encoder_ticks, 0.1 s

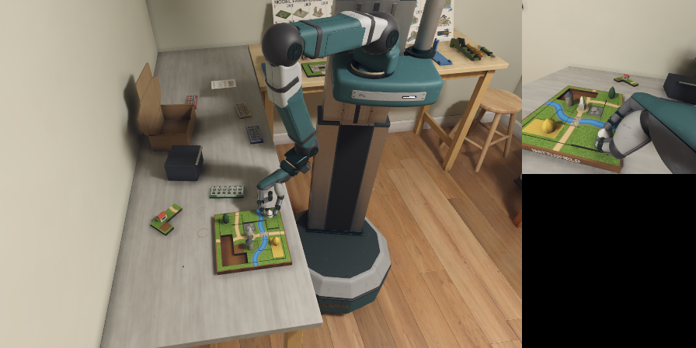R joints 49 75 127 -72 49, 355 -285 35, 58 3 -82, 7 -100 2, 9, tips 16 30 124, 16 62 126, 7 45 63. Torso joints 802. Base. Camera 1085 -210 863, -73 -10 -67, -11 99 -3
2605,2903,3496,1224,2604,9,16,30,124,16,62,126,7,45,63,802,0,0,2048

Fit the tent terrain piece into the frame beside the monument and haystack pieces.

2605,2909,3490,1223,2604,0,17,42,121,17,50,122,7,45,63,802,0,0,2048
